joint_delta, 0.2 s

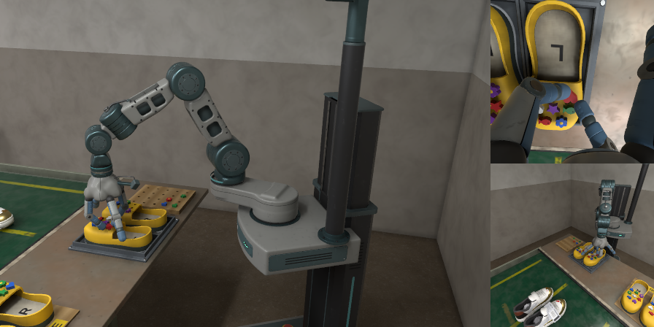R joints 41 -46 20 108 0 52 -15, 556 -72 72, 0 0 -100, 93 36 0, 15, tips 0 -17 157, 117 0 144, 0 17 157, -117 0 144. Torso joints 537. Base. Camera 451 1114 722, -24 -90 -37, -97 25 2

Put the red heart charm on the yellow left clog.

R500500503502500495500497t500502499i500500500m500498499r500500501 B500500500
